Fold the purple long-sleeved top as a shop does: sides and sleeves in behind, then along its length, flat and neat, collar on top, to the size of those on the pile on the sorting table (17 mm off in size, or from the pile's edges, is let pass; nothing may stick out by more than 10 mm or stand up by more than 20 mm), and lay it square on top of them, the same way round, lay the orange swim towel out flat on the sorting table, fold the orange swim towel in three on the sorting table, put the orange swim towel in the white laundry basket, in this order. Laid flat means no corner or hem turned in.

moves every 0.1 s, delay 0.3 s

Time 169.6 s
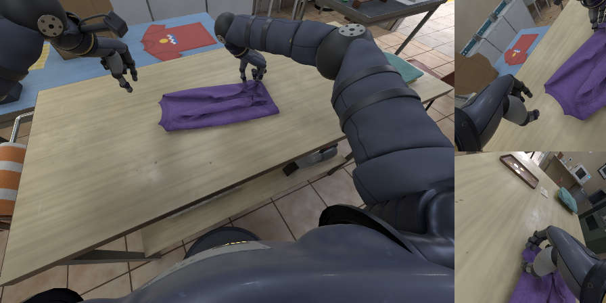C558 R525604402500600500594500534031t515524624i524570625m506570625r490540566l479539559e559544337 L436572355500600500498500400018t515476625i515430626m507456575r490460566l478461560e382555278 E485558

Rt500509498i499496499m500496499r500500497l500500497
Rt500509498i499496499m500495499l501500497
Rt500504499i500498500m500497500r500500497
R500501500t500499501m500499501r500500497l501501498
Rt500497501i500501501m500501501l500501498
Rr500501498
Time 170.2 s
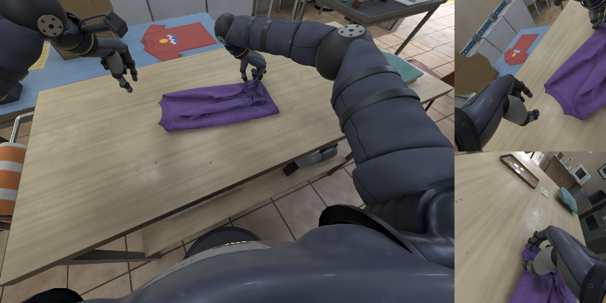C558 R525604402500600500594500534020t516531623i523567624m506566624r490540563l479539557e559545337 L436572355500600500498500400018t515476625i515430626m507456575r490460566l478461560e382555278 E485558

Ri500499500m500500501r500501500
Rt500499501i500499500r500500501l500500501
Rt500499501r500500502l500500502
R500502500r500500502
Rr500500502l500500502
hold
Rr500500501
Rt500502499i500498500m500499500r500500501
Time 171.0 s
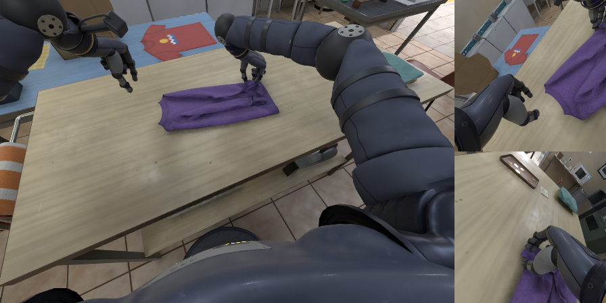C558 R525604402500600500594500534022t515529624i523566625m506565625r490541563l479540557e559545337 L436572355500600500498500400018t515476625i515430626m507456575r490460566l478461560e382555278 E485558

R501502500t501513496i500493498m500494498
R502501501t502525490i499487496m499488495r500500498l500500498
R503501501t504532485i498484494m499484493
R504501501t503524489i498488496r500500497l501501498
R504501501i498488496r499500497l501501498
R503500501t503523488i498487495m499489495l501501498
R503501501t503523488i498485495m499487495r500500497l500500498
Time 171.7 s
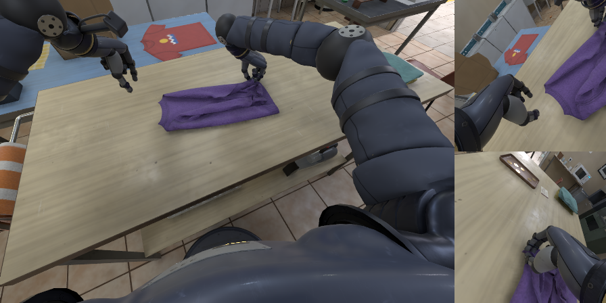C558 R526604402500600500594500534000t516543620i523558623m506557622r490541562l478540556e559545337 L436572355500600500498500400018t515476625i515430626m507456575r490460566l478461560e382555278 E485558

R504502502t503524487i498484494r500501497l500500498
R504502502m500486494l500500498
R504502501t503526486i497483493m500486493r500501498l500501498
Rr500501499
Rr500501499
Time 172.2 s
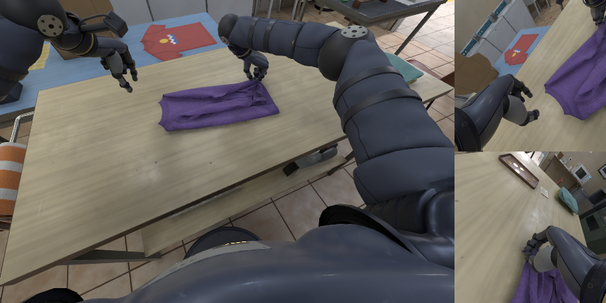C558 R528604403500600500594500535000t516543621i523559624m505556623r490541558l479541553e560545337 L436572355500600500498500400018t515476625i515430626m507456575r490460566l478461560e382555278 E485558

R501503500i498483493
Rm496486493
hold
Rt502527486
hold
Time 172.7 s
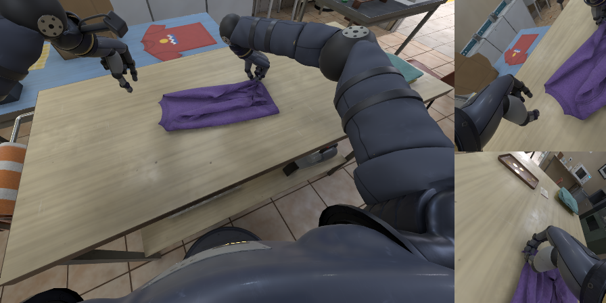C558 R529604403500600500594500535000t517543621i523558624m509556623r490542556l478542551e561545337 L436572355500600500498500400018t515476625i515430626m507456575r490460566l478461560e382555278 E485558

hold
hold
R501499500t505527486i496485494
R501498500m503486494
R501496499499501500500m503486493
R501494498t505527485i496484493m501485492
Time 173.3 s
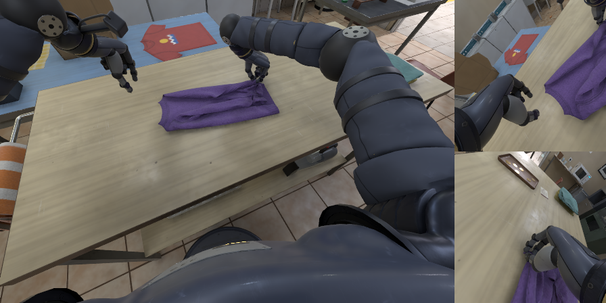C558 R529605403500600500594500534000t515544621i524556624m502555623r490542556l478542551e561545337 L436572355500600500498500400018t515476625i515430626m507456575r490460566l478461560e382555278 E485558

R501492498500500500500t503528485m497484492
R501492498500498500500t502528484i496484493
R502493498500496500500
R502493497500493500500i498483492m497483491
R503493496500492500500
